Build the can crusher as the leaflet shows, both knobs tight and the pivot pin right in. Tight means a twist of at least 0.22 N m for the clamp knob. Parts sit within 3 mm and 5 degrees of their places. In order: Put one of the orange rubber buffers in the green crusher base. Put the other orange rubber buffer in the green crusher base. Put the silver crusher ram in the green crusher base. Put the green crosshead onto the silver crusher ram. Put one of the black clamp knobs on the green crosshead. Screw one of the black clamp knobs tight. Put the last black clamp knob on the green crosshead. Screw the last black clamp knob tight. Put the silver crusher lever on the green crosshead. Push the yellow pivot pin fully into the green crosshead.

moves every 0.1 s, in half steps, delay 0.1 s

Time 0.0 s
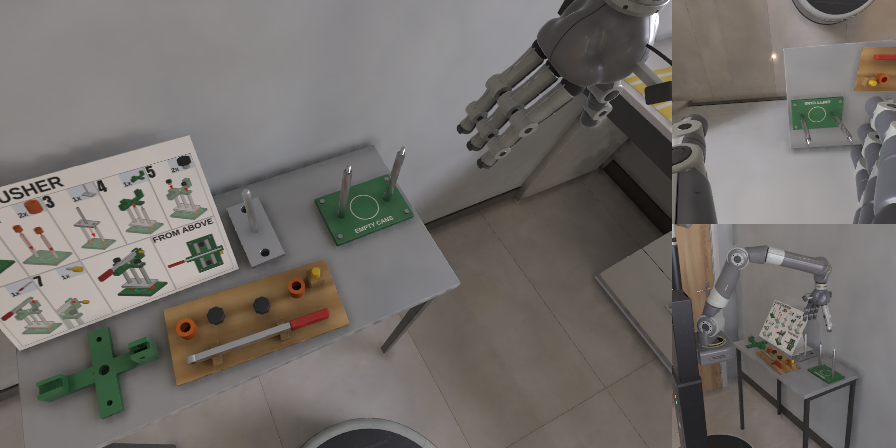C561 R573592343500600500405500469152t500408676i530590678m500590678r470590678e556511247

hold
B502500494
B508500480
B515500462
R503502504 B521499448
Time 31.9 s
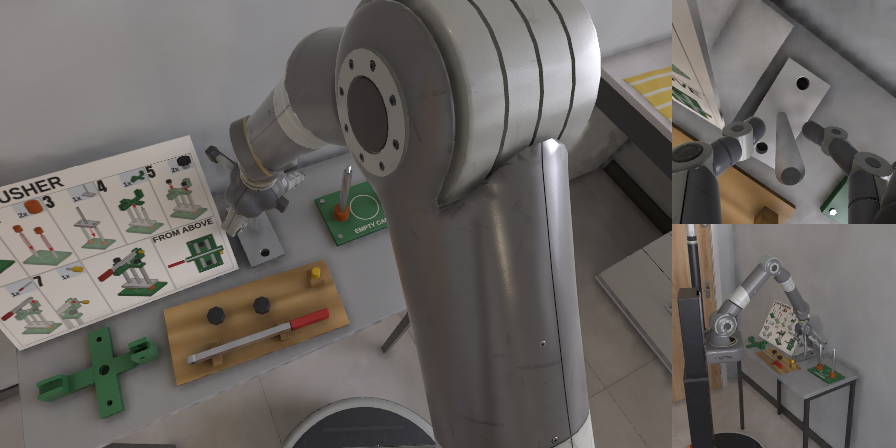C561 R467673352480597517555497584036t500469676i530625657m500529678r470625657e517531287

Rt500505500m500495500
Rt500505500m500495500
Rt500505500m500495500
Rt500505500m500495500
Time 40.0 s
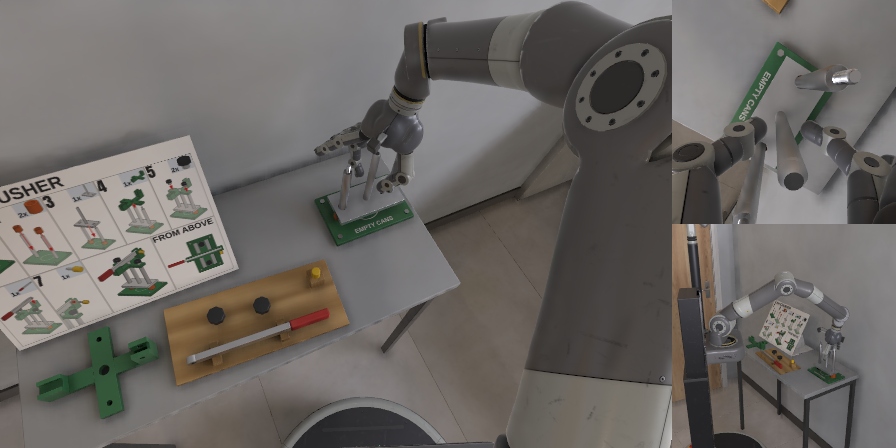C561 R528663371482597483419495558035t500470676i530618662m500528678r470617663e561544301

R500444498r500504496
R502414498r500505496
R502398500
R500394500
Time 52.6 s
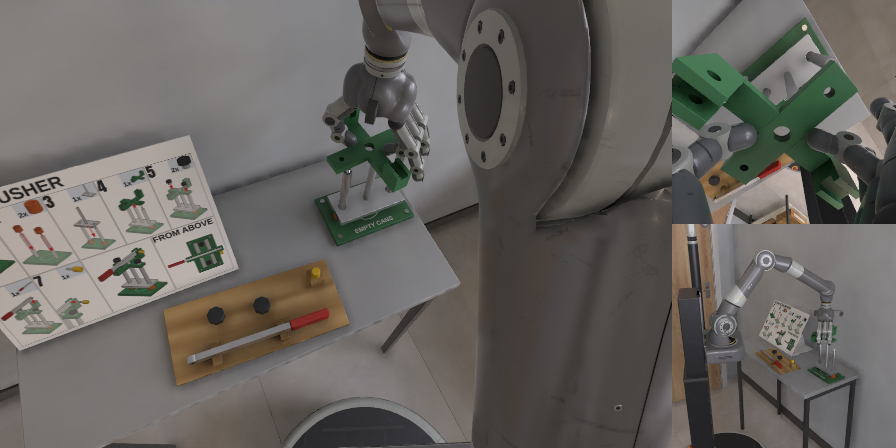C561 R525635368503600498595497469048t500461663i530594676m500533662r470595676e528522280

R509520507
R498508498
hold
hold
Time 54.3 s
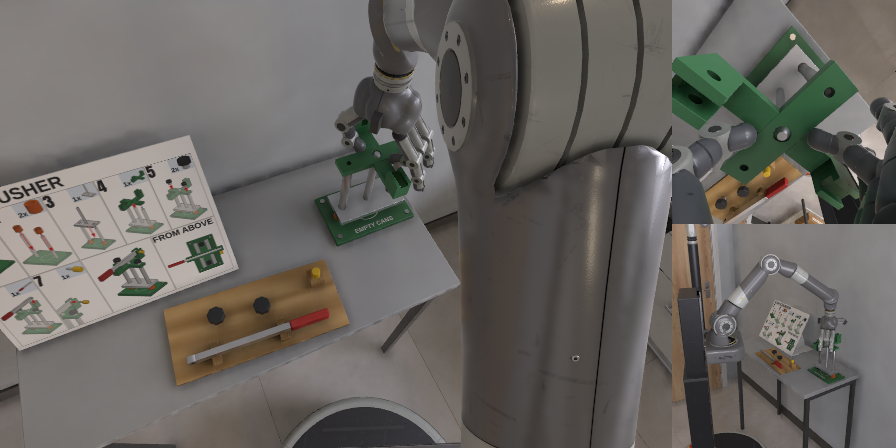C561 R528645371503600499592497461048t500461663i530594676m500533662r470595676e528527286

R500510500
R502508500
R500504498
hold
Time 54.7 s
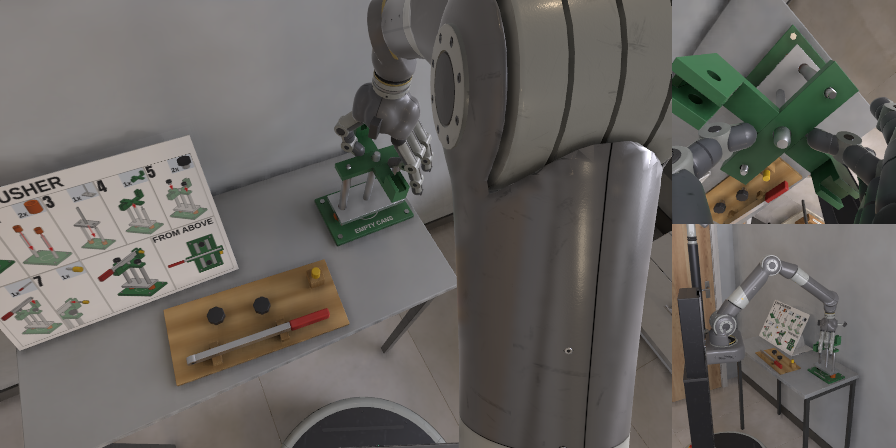C561 R528648371503600499592497461048t500461663i530594676m500533662r470595676e528528287

hold
R500502500t500511497m500482491
Rt500504499m500494497
Rt500499501m500500502
Rt500498503m500502504
Rt500496506m500503507
Rt500496507m500504508
Rt500495506i500514493m500507509r500514492
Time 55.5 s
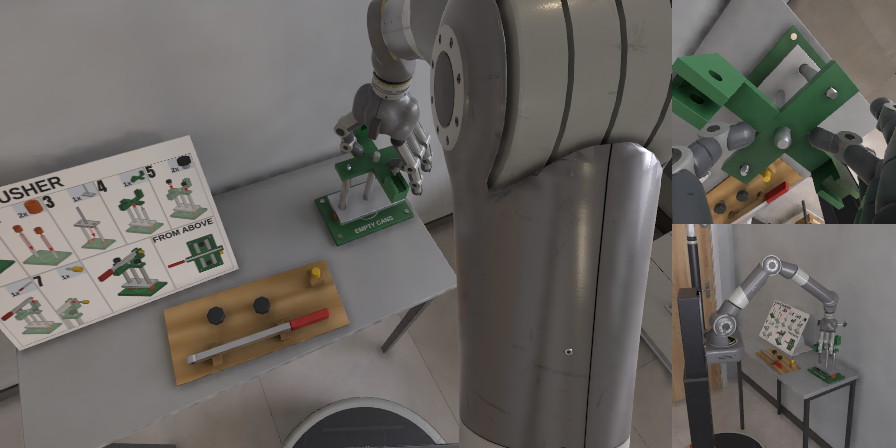C561 R528648371503600499592497461054t500458666i530594676m500536666r470595676e527528287

Rt500498503i500520489m500506506r500519489
Rm500504502r500520488
Ri500514490r500516488
R500496500i500512491r500511491
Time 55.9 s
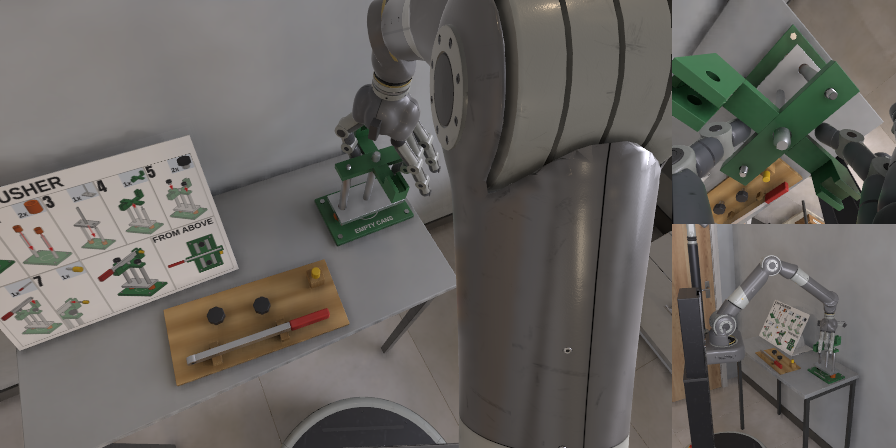C561 R528649371503600499592497461066t500454673i530612667m500543674r470613667e527528287

R500482498r500507494
R500462500i500505496r500504497
R500436500i500502498
R502422500
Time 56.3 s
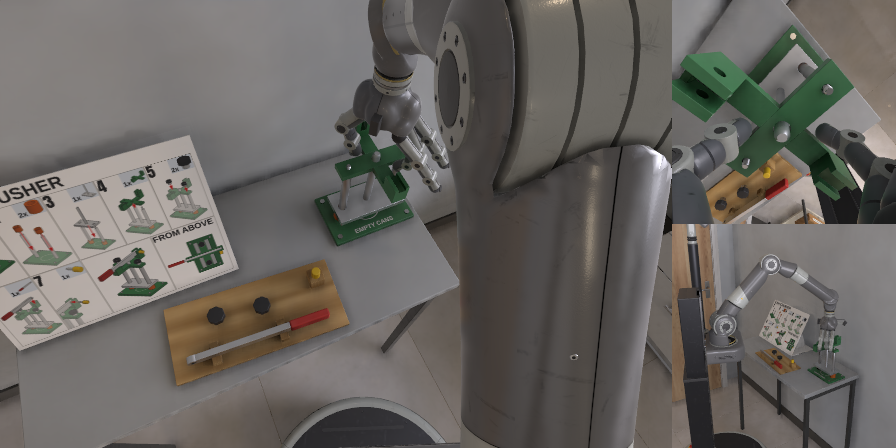C561 R528644371503600499592497461065t500455672i530623658m500543674r470624657e528526286

R502432500i500501499
R500454500
R498478500
hold
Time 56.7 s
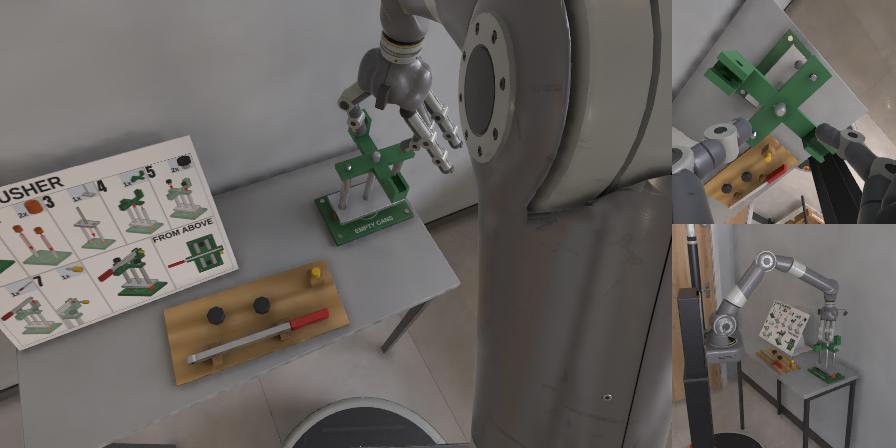C561 R528630370503600499592497461065t500455672i530624657m500543674r470624657e529522281

hold
hold
Rt500497501i500499501m500503501r500499501
Rt500486505i500491507m500512504r500491507
Rt500469507i500479515m500527506r500479514
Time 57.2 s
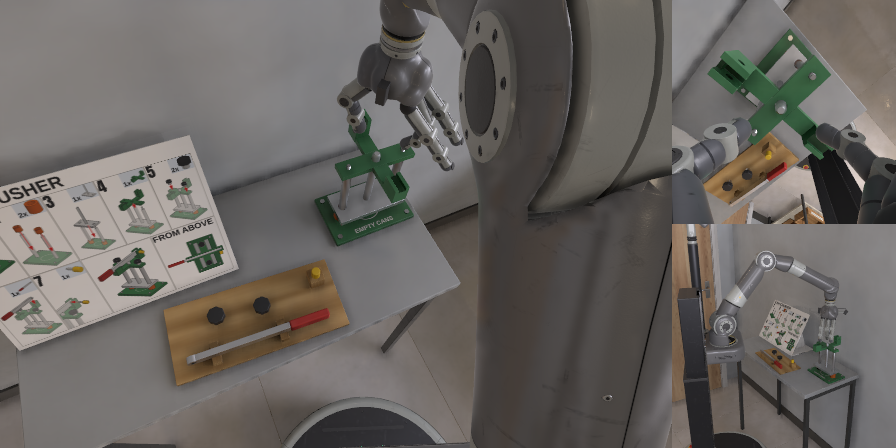C561 R528630370503600499592497461068t500453673i530624658m500545675r470624658e529522280

Rt500463505i500471518m500538504r500474517
Rt500469500i500475514m500533500r500476513
hold
Rt500489497m500507498
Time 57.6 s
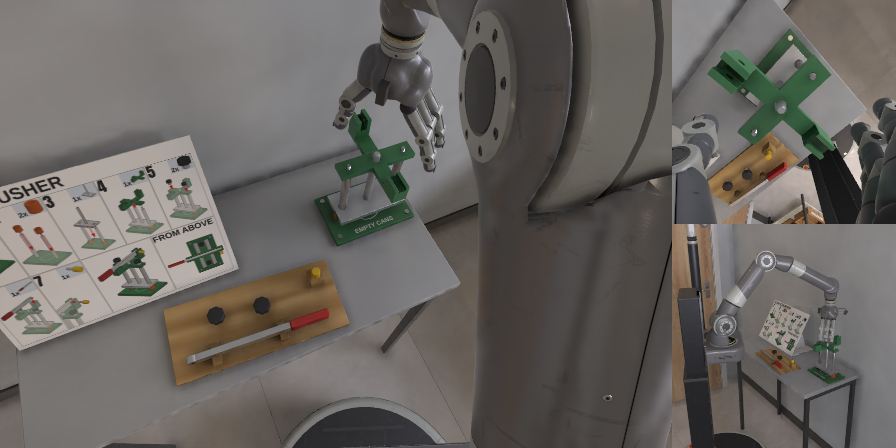C561 R528630370503600499592497461148t500415678i530594676m500586679r470595676e529522280

Ri500498501
Rt500496499
R495496495500496500500t500507499i500491500m500492500r500490500
R486490486500490500500t500512500i500488500m500488500r500487501
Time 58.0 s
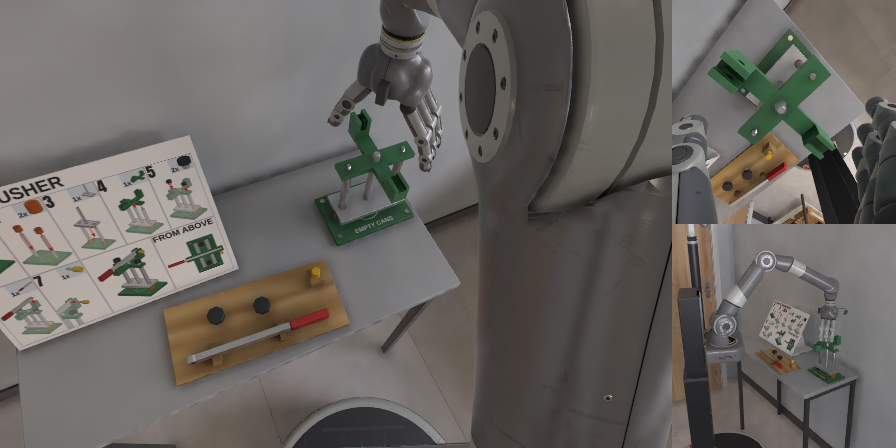C561 R528630370503600499592497461152t500407676i530590678m500589678r470590678e529522280

R467490471500480500500i500489500m500489500r500488500
R445500450498468500500t500508499i500489500m500489500r500489500
R428512435498452500500t500507500i500489500m500489500r500489500
R419522426498438502500t500507500i500489500m500489500r500489500
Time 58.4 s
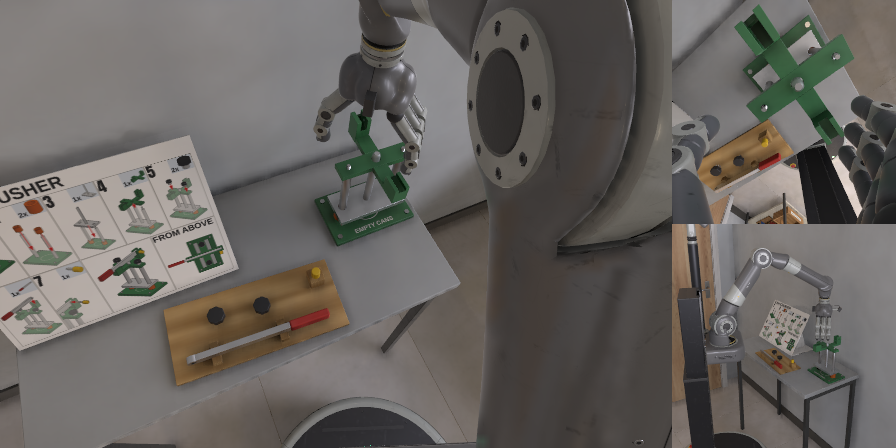C561 R519629362503600499598497480129t500421676i530574679m500573678r470573678e528518275

R421526428498428502500t500507500i500489500m500489500r500489500
R428526435498424500500t500507499i500489500m500489500r500489500
R436524442498422502500t500508499i500489500m500489500r500489500
R443524447496422503500t500509500i500489500m500489500r500489500
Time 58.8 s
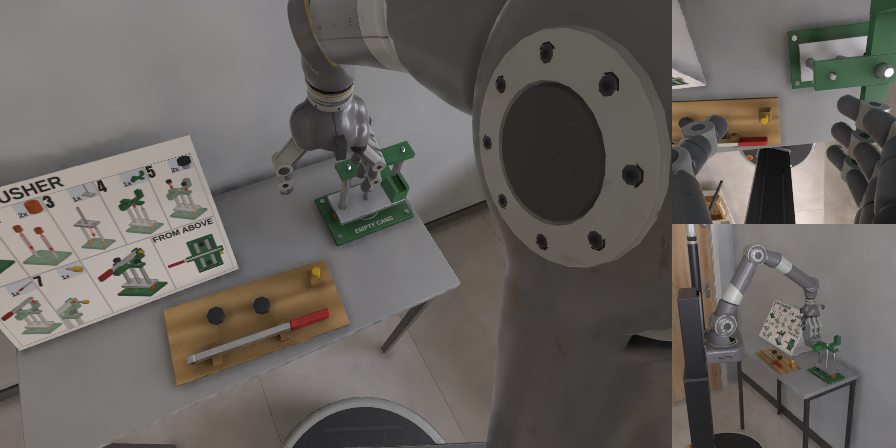C561 R502635347503600500594498535107t500429676i530560678m500559678r470559678e526514267

R448524452498422502500t500510500i500489500m500489500r500488500
R450524455498422502500t500510500i500489500m500488500r500488500
R452524455498422502500t500511500i500488500m500488500r500488500
R452524455498422502500t500511500i500488500m500488500r500488500e503500504
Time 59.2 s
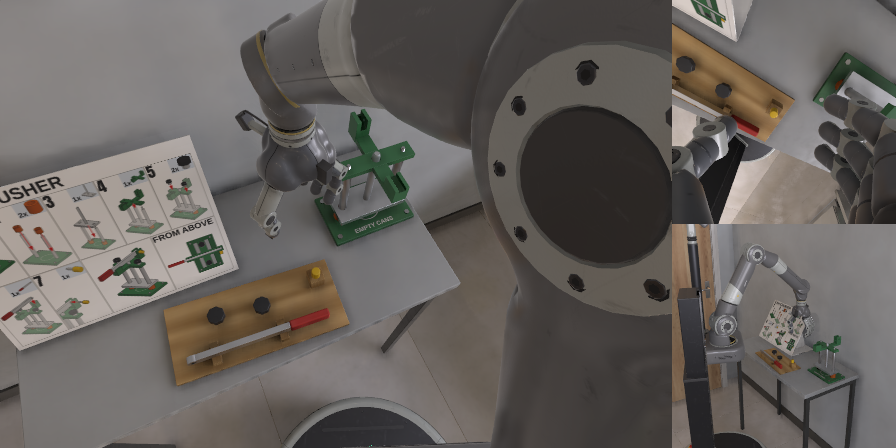C561 R490640336502600500556499583082t500440676i530547678m500546678r470545678e526513265

R452524457498422500500t500510500i500488500m500489500r500489500e501502508
R452526457498422500500t500511500i500494500m500494500r500495500
R450530455498422502500t500511500i500495500m500496500r500496500
R449532452498422502500t500512500
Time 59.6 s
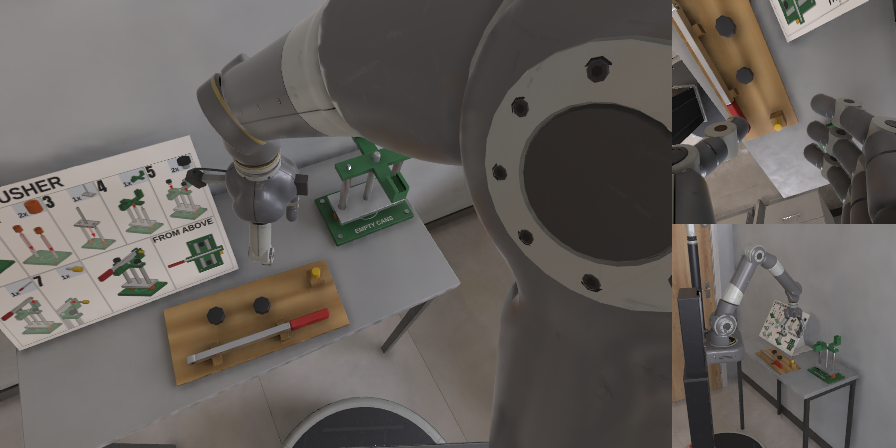C561 R480646327502600500498500600059t500452676i530535679m500535678r470535678e525513266

R445536448500422502500t500512500
R440542445500422502500t500507498i500495499m500495499r500496499
R433550440500424502500t500503500i500500499m500499500r500500499
R429560437500428502500t500502500i500501500r500501500
